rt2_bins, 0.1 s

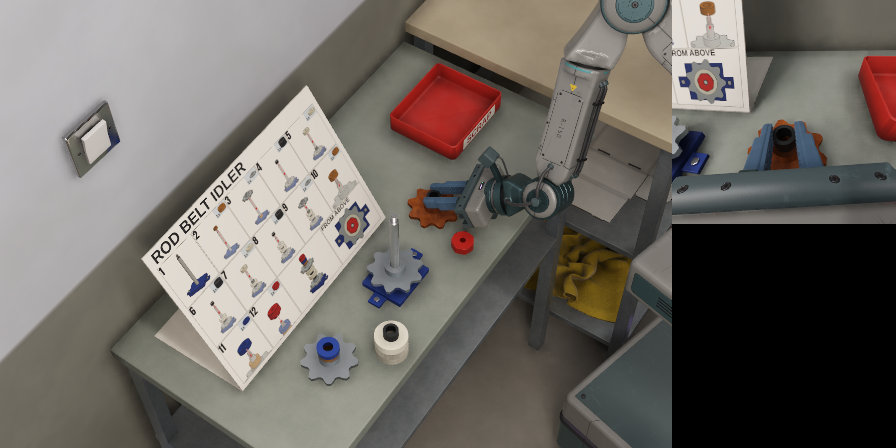R 496 363 39, 81 39 -43, 43 -90 0, 23. Camera -399 1219 1621, 49 -35 -80, -64 -76 -6

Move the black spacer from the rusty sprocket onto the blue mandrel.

0 127 130 137 128 128 128 213
